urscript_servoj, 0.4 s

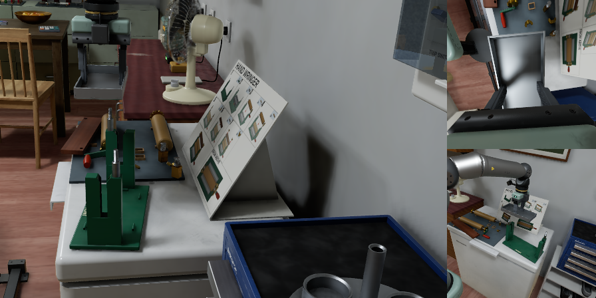R joints 37 14 17 83 -4 83 -105, 488 -199 288, 0 0 -100, 100 -9 0, 64. Torso joints 458. Base. Camera 489 -1316 563, 21 91 -36, 98 -21 6
servoj([0.6541, 0.2525, 0.2961, 1.4496, -0.0718, 1.4486, -1.8349])
rq_move(106)
set_torso([0.458])
set_base([0.000, 0.000, 0.0000])

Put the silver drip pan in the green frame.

servoj([0.7371, 0.3293, 0.2621, 1.5946, -0.0874, 1.2291, -1.9060])
rq_move(97)
